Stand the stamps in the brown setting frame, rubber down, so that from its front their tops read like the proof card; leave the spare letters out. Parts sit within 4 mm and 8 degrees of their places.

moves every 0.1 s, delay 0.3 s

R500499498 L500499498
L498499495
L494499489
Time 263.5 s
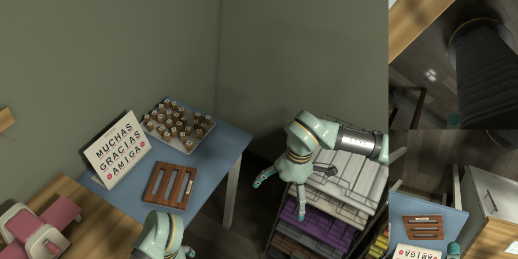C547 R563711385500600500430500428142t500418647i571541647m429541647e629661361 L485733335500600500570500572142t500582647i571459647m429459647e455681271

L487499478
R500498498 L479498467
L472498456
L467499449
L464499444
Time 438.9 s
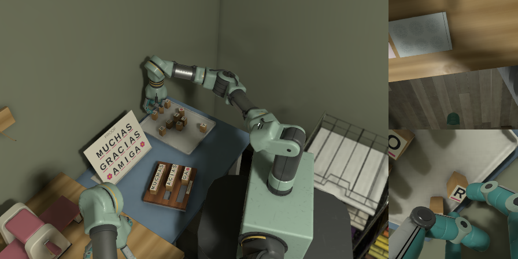C547 R458778533491599504410490542035t500527606i521512646m479512647e532733522 L451732351500600500522500597142t500582647i571459647m429459647e473685285

hold
R501498498
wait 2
R501498499
hold
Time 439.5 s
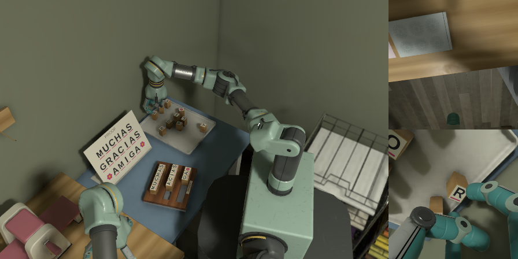C547 R457777533491599504410490542035t500527606i521512646m479512647e532733522 L451732351500600500522500597142t500582647i571459647m429459647e473685285

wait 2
R501503499
R501508499
R501512499
R501512499
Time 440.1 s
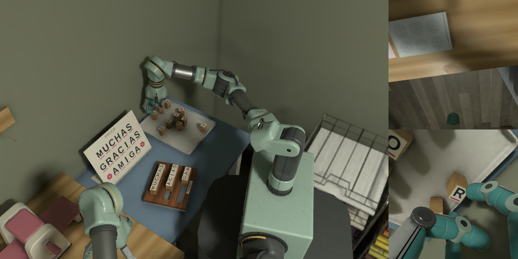C547 R457777533491599504410490542035t500527606i521512646m479512647e532733522 L451732351500600500522500597142t500582647i571459647m429459647e473685285

R501510499
R501508499
hold
hold
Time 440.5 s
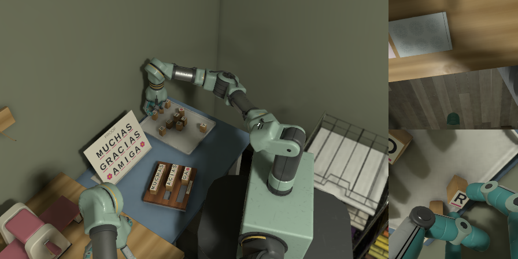C547 R458781533491599504410490542035t500527606i521512646m479512647e532735522 L451732351500600500522500597142t500582647i571459647m429459647e473685285

hold
hold
hold
hold
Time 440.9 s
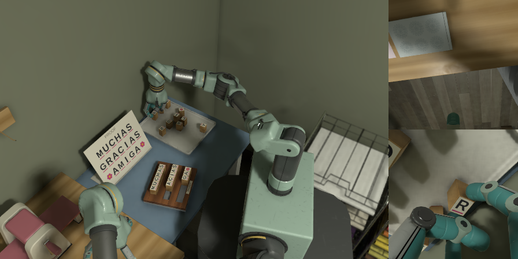C547 R458783533491599504410490542035t500527606i521512646m479512647e532736522 L451732351500600500522500597142t500582647i571459647m429459647e473685285

Ri495498500m505497500
hold
Ri496498500
Ri496498500m504498499
Ri495497499m506498498
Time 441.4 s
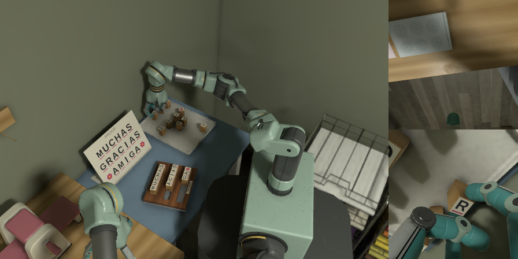C547 R458783533491599504410490542032t500527606i519511647m480511647e532736522 L451732351500600500522500597142t500582647i571459647m429459647e473685285

Ri493497499m508498498
Ri492497498m509498497
Ri490497497m510499497
Ri489498495m511499496
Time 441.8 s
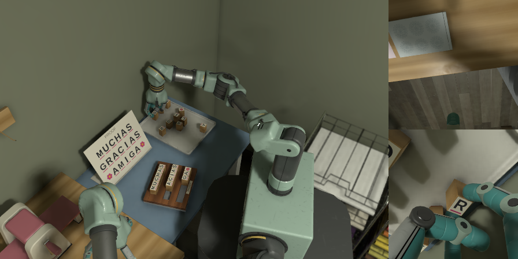C547 R458783533491599504410490542030t500527606i518509647m482509647e532736522 L451732351500600500522500597142t500582647i571459647m429459647e473685285

hold
hold
hold
hold
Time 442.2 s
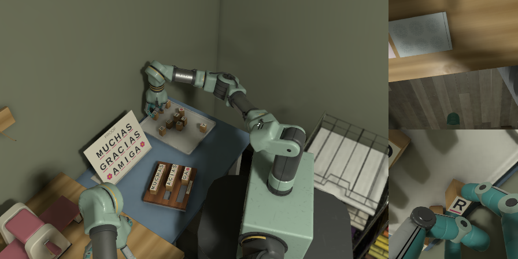C547 R458783533491599504410490542028t500527606i517508647m482509647e532736522 L451732351500600500522500597142t500582647i571459647m429459647e473685285

hold
R501492499
R501484499
R501472499
R501464498500499500500
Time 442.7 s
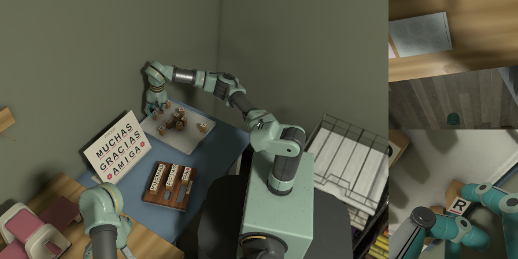C547 R458783533491599504410490542028t500527606i517508647m482509647e532736522 L451732351500600500522500597142t500582647i571459647m429459647e473685285

R502461496500495500500
R503463492500489500500
R505473485500478500500
R506483479500467500500
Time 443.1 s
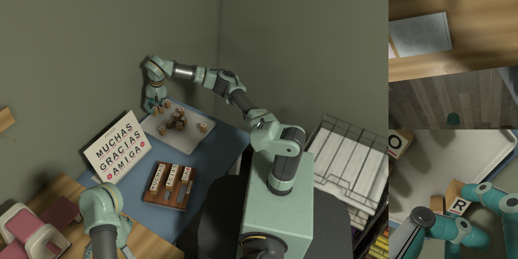C547 R458775533491599504410490541028t500527606i517508647m482509647e532733522 L451732351500600500522500597142t500582647i571459647m429459647e473685285

R508492473500457500500
R509496469500450500500
R509498466500445500500
R508498464500443500500
